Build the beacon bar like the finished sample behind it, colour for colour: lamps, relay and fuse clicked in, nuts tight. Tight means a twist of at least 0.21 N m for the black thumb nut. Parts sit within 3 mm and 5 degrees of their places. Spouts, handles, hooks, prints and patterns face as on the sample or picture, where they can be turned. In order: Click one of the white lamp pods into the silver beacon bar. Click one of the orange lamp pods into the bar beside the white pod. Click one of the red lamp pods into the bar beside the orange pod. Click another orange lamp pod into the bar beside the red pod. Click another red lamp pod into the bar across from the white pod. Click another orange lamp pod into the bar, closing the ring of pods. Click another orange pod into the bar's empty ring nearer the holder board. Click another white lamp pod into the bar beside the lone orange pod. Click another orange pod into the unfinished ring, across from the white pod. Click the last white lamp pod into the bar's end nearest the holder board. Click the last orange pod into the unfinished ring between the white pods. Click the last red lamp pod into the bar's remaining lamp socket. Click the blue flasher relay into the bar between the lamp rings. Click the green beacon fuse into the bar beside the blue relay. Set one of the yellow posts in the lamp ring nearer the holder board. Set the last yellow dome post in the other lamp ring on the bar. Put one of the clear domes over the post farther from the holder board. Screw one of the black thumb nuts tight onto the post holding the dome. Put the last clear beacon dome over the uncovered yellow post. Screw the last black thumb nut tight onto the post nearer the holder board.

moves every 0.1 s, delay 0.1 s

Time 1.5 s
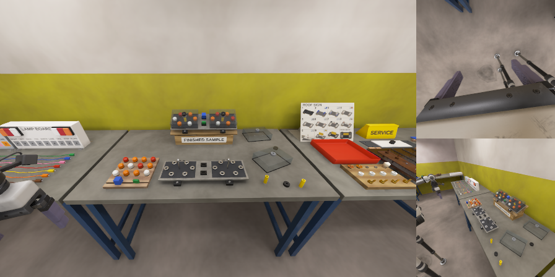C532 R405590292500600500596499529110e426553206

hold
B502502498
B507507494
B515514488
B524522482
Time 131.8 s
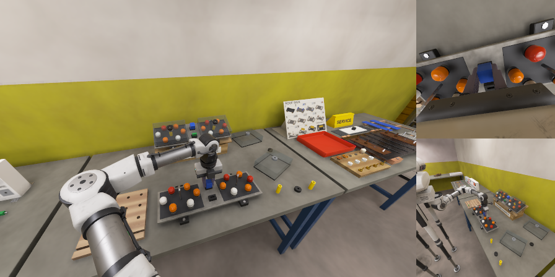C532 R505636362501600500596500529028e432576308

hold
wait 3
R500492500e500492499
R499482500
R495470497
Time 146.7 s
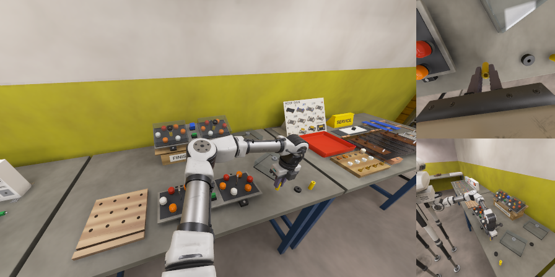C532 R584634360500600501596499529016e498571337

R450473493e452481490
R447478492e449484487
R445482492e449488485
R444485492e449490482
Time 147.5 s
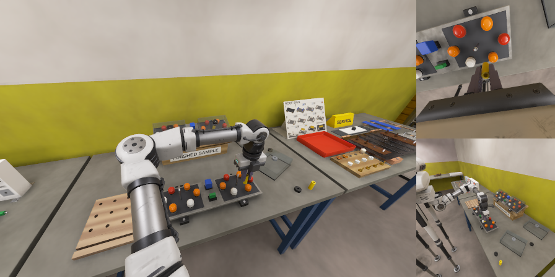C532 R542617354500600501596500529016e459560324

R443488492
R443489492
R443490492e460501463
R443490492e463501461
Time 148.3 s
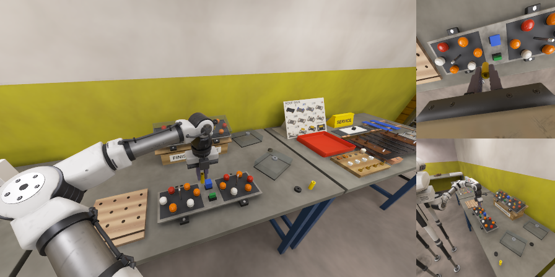C532 R496609348500600501596500529016e426561295

R448499493e478510462
R460504494e485510472
R473508497e491507482
R487507498
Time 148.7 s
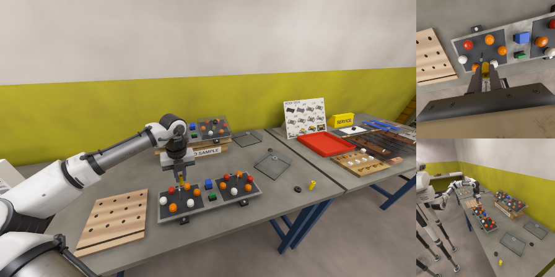C532 R477609345500600500596500529016e417565280

hold
hold
R501500501
hold
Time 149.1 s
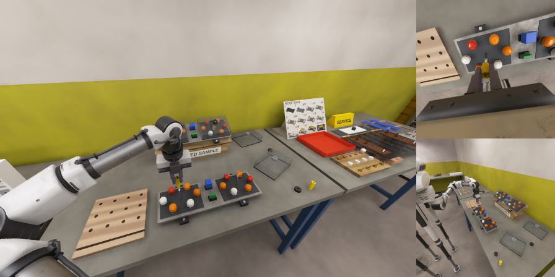C532 R475610345500600500596500529016e416566278

R500504501
R501511502
R501514502
R501512501
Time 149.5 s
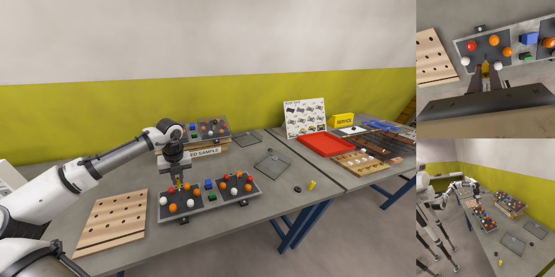C532 R475613346500600500596500529016e416567278

R500508500
R500507500
R500506500
R500504500500500499500
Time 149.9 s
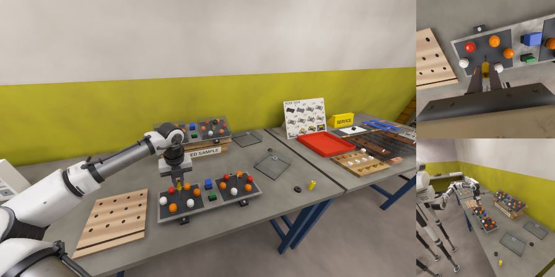C532 R475617346500600500596500529016e416569279

hold
hold
hold
R500506501
R500513500
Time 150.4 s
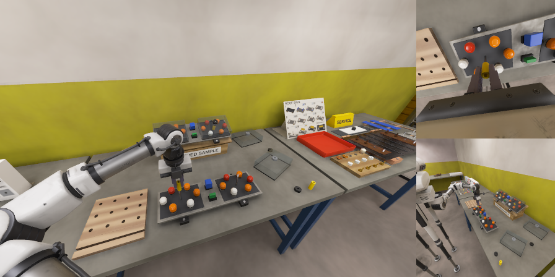C532 R475617346501600500596499529016e415570278

R501520500e499507500
R500523500
R500525500
R500524500
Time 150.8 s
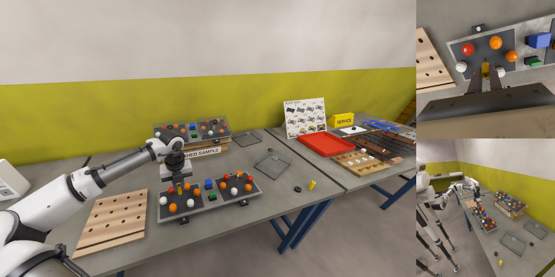C532 R475624346500600500596500529016e415572278

R500520500
R500515501
R501510501
R500506501
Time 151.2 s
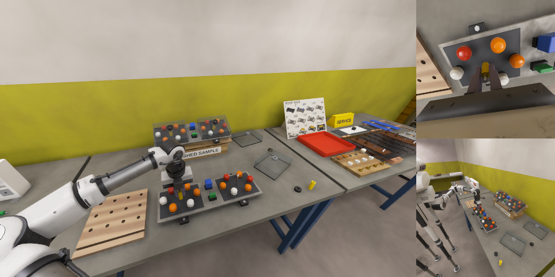C532 R475632346501600500596499529016e414577278

hold
R500501500
hold
hold
R500500501500500500517
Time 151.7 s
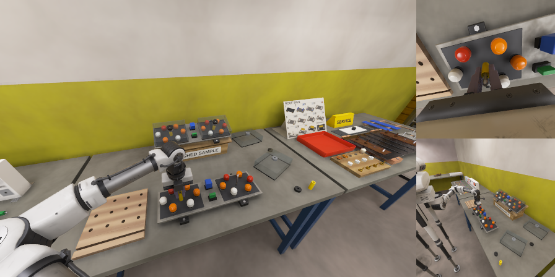C532 R475634346501600500596499529016e414578278

hold
hold
R500500500
hold
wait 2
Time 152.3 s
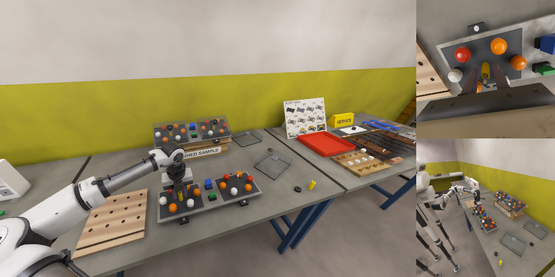C532 R475634346501600501596499529033e414578278

hold
R500493500
R500485500e502489501
R500474500e502484500
R500467500500500500516e502482499
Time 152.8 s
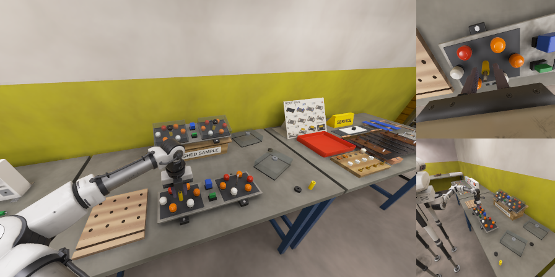C532 R475630346501600500596499529033e414576278

R500462500e504481501
R500463500e504481501
R501470500
R500480500
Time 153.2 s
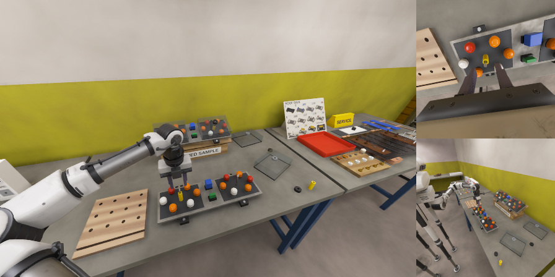C532 R475615346501600500596499529048e415569278

R500490500
hold
R500500500
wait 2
B500498500
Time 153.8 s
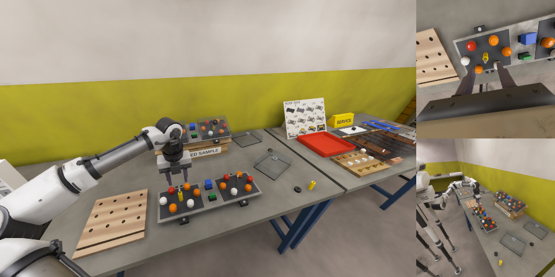C532 R475612346501600500596499529049e416567278

B501493500
B503486500
B504479500
B506472500
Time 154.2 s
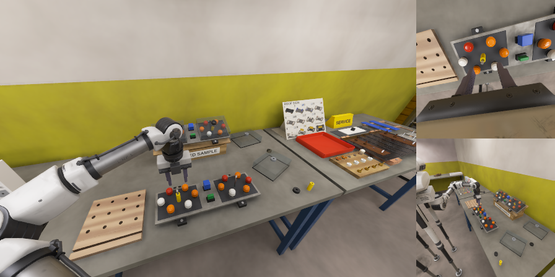C532 R475612346501600500596499529049e415567278

B507467500
B508462499
B508459499
B508457499
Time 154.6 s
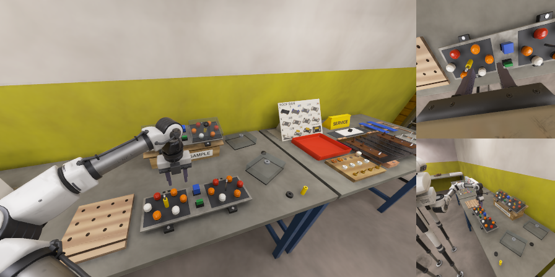C532 R475612346501600500596499529049e414567277

B509457500
B509458500
B508460500
B507464499
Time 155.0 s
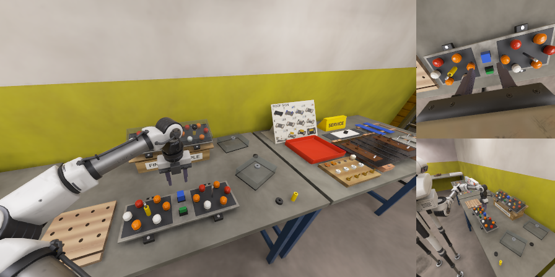C532 R475612346501600500596499529049e414567277

B506469499
B505475500
B504481500
B503488500
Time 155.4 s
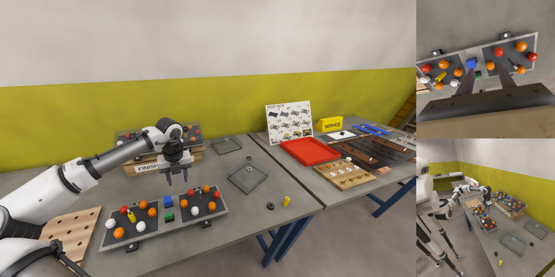C532 R475612346500600500596499529049e415567277

hold
hold
hold
hold
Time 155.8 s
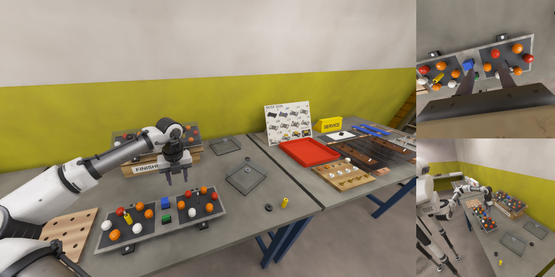C532 R475612346501600500596499529049e416567278

hold
hold
hold
R509501500500500500487
R521503500
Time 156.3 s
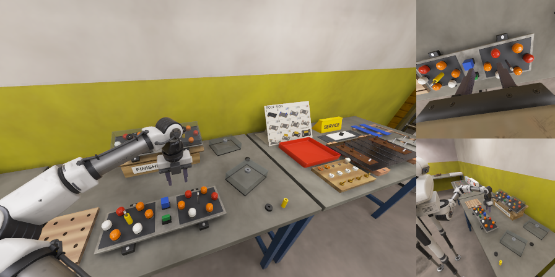C532 R475612346501600500596499529049e416567278

R537505500
R547506499e516494531
R555507499e521491536
R557508499e525492539
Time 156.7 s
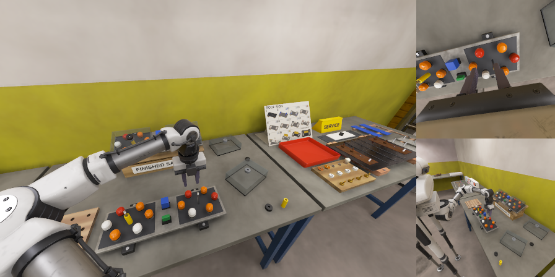C532 R491614345500600500596500529036e420566286

R558508499e528494540
R558508499e531495540
R559508499e535495540
R559507499e539496539
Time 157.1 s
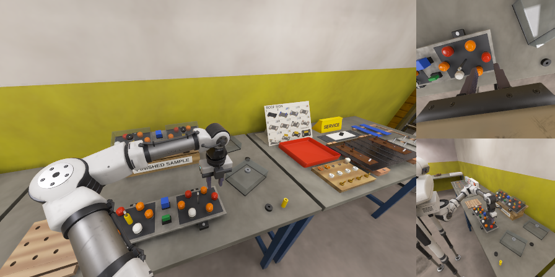C532 R514617345500600500596500529036e431563303

R558508499e542497537
R558508499e544499535
R558508499e546499532
R558508499e550501530
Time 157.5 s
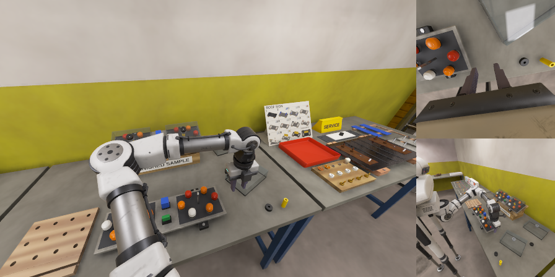C532 R537620344500600500596500529036e448561318

R558508500e550500526
R558508499
R558508499
R557509499
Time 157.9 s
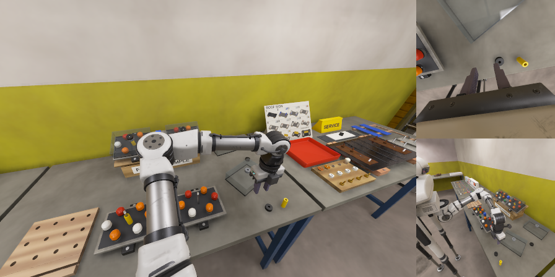C532 R561624344500600500596500529036e469561329

R556510499e554507513
R552511499e550506509
R541511499e539505505
R527510500
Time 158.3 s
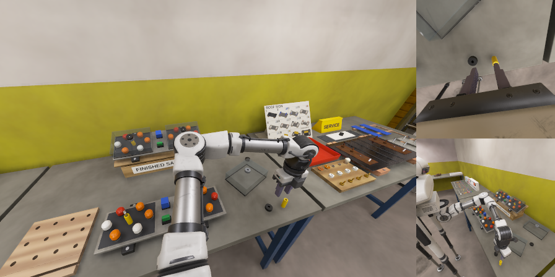C532 R583628344500600500596500529036e490564335

R513506500
hold
R500500500
hold
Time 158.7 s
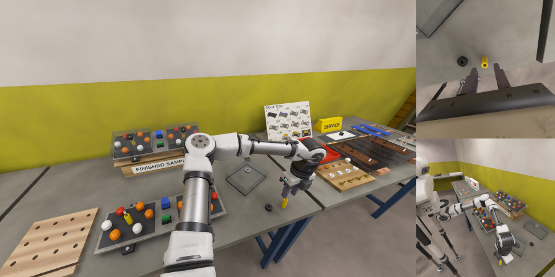C532 R588630343500600500596500529036e498566336

hold
R499511499
R499521498
R499527498
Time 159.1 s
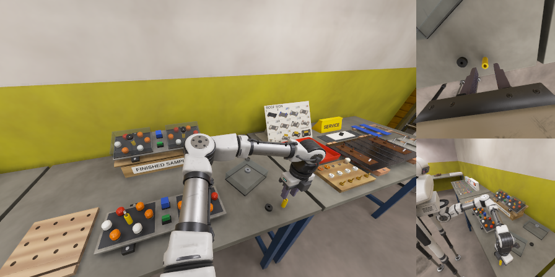C532 R587633343500600500596500529036e497566336

R500523500
R500518500
R500513500e502504501
hold
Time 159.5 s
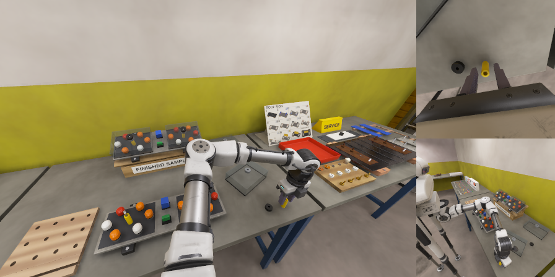C532 R587641343500600500596500529036e497572337

hold
R500500500
R500500500500500500475
hold
hold
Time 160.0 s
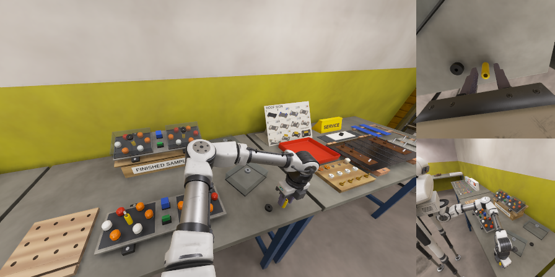C532 R587643343500600500596500529036e498572337

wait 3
R500500500500500500494
hold
hold
R495494500
R489487499500498500500
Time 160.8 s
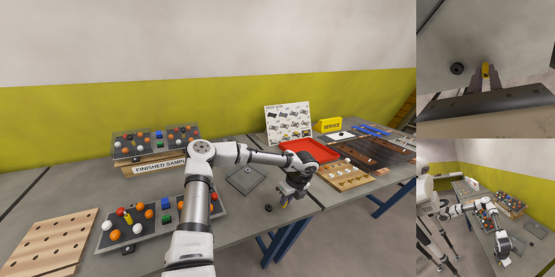C532 R587643343500600500596500529016e498572337

R474481499500495500500
R460480499500492500500e461484493
R450481499500489500500e451482489
R447482499500488500500e449484486
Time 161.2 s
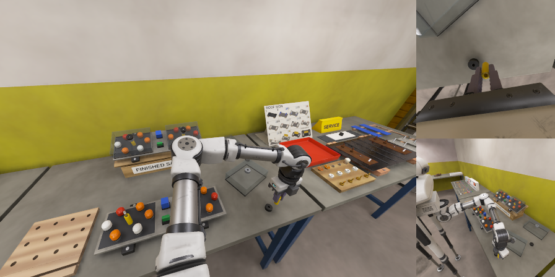C532 R575635343501600500593499536016e488568335

R446482499500488501500e449486483
R446482499500488501500e450488480
R446482498499488500500e450488476
R445482499499488500500e451488472
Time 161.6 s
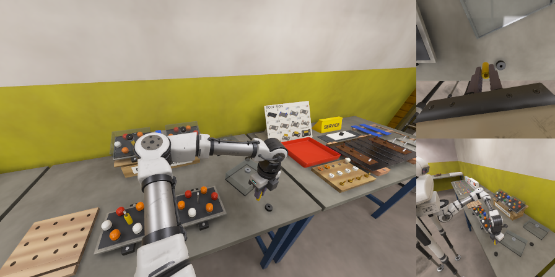C532 R554628342500600501586499552016e467562329

R445482499500488500500
R446482498500488501500
R446482499500488501500
R446483499499488500500e460493462
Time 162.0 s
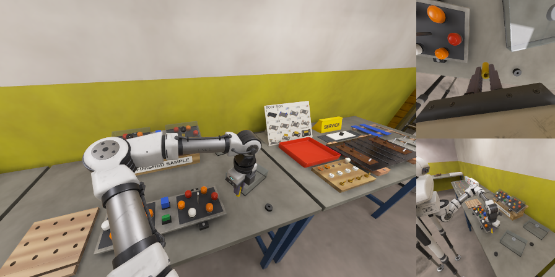C532 R532620342500600501576499565016e447558316

R445483499499488500500e462493459
R446484498500488500500e466495458
R447485498500489501500e470498459
R450488498500489501500e474499461
